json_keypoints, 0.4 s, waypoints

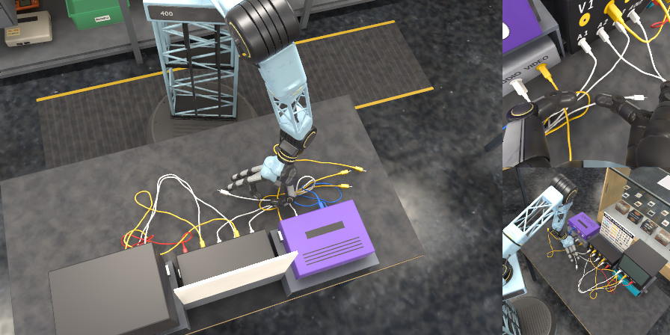R 627 259 62, 49 -28 -82, -36 -93 11, 28, tips 0 -27 158, 30 124 157, 0 24 160, -30 125 157. Base. Camera 1095 138 1374, -41 5 -91, 0 100 6
{"arm": {"points": [568.4, 293.4, 161.4, 635.6, 281.4, 59.9, 618.5, 237.2, 64.9], "thumb": [0.0, -26.8, 157.9], "index": [30.3, 124.5, 156.8], "middle": [0.0, 24.2, 159.5], "ring": [-30.3, 124.9, 156.5]}, "base": [0.0, 0.0, 0.000]}

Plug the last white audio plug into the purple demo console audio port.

{"arm": {"points": [576.5, 278.0, 161.9, 625.4, 234.9, 58.4, 588.8, 204.9, 64.6], "thumb": [0.0, -26.7, 158.2], "index": [30.3, 124.2, 157.2], "middle": [0.0, 25.0, 159.5], "ring": [-30.3, 125.1, 156.4]}}
